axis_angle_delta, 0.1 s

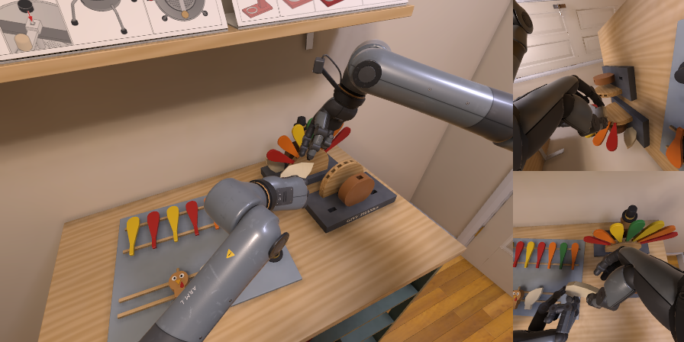R 609 -150 243, -36 57 -73, 78 -24 -57, 39, tips 17 19 124, 26 74 125, 6 75 125, -13 40 67. L 574 -72 180, 81 -26 -52, 34 94 7, 8, tips 17 -29 123, 25 -63 124, 6 -45 64, -14 -43 57. Camera 195 109 592, 73 -22 -64, -33 -94 -5

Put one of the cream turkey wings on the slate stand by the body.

right position: -0.8 1.3 -2.1; rotation: -0.07 0.81 0.58 0.9; gripper: 3.0; thumb: -0.1 0.5 0.0; index: 0.0 -0.4 0.0; middle: 0.0 -0.6 0.0; ring: 0.0 0.0 -0.1
left position: 0.0 0.0 0.0; gripper: 0.0; thumb: 0.3 -1.5 -0.4; index: -0.1 1.3 -0.5; middle: 0.0 0.0 0.0; ring: 0.0 0.0 0.0
